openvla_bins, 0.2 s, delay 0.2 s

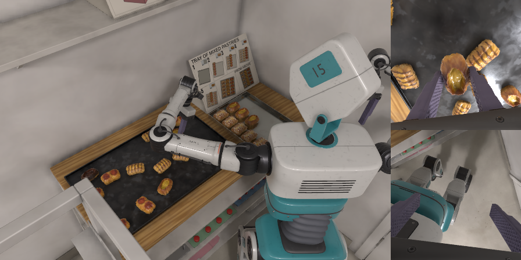R 583 -35 1248, -13 79 60, 97 0 22, 128. L -94 17 1495, -24 80 54, 65 55 -52, 47. Base. Camera 1183, 0 -70 -72

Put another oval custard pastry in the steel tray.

128 128 128 128 128 128 255 166 120 135 128 128 128 92 128 128 128
